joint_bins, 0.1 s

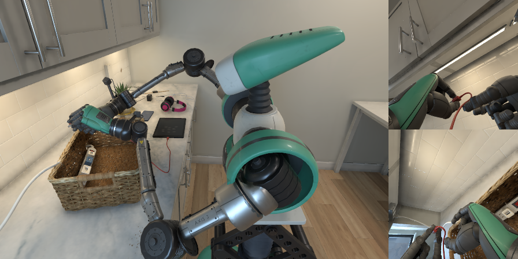R joints -47 147 36 87 55 28 172, 627 -34 1148, -3 100 1, 90 3 -43, 22, tips 15 21 124, 15 72 126, 6 44 75, -10 41 66, -21 39 60. L joints 57 14 -52 105 -41 -68 72, 627 7 1181, 93 -1 -37, -37 -15 -92, 0, tips 16 -37 124, 16 -53 126, 7 -45 63, -10 -43 56, -22 -42 51. Torso joints 258. Base. Camera 182 604 1494, 7 -88 -47, -100 -8 1

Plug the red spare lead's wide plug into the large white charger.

132 126 129 133 131 120 128 55 128 128 128 128 128 128 128 128 128 128 128 128 128 128 128 128 128 128 128 128 128 128 0 128 128 128 128 128 128 128 128 128 128 128 128 128 128 128 128 128 128 128
